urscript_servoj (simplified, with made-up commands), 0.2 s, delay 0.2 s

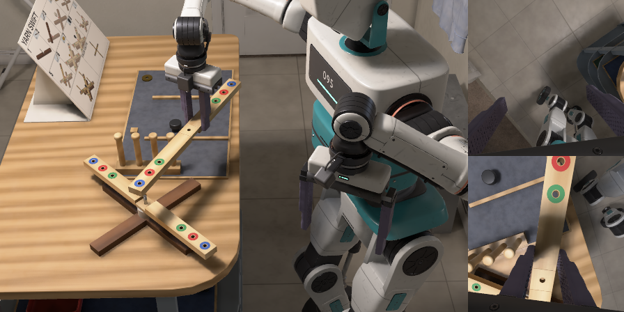R joints 107 49 -93 115 -75 95 26, 394 -199 176, -1 -1 -100, -64 76 0, 36. L joints 169 74 -132 111 -60 115 -102, 309 391 321, 0 0 -100, 67 -74 0, 128. Torso joints 381. Base. Camera 789 1193 1287, -25 -72 -65, -94 35 -3
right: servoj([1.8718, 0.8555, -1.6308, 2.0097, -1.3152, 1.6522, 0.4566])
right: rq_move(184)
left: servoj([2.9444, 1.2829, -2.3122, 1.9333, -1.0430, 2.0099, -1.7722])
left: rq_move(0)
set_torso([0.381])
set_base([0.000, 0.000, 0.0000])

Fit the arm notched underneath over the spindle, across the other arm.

right: servoj([1.7652, 0.5273, -1.6995, 1.6530, -1.4072, 1.5265, 0.6048])
right: rq_move(255)
left: servoj([2.9449, 1.2840, -2.3121, 1.9334, -1.0421, 2.0100, -1.7719])
set_base([0.000, 0.000, -0.0001])
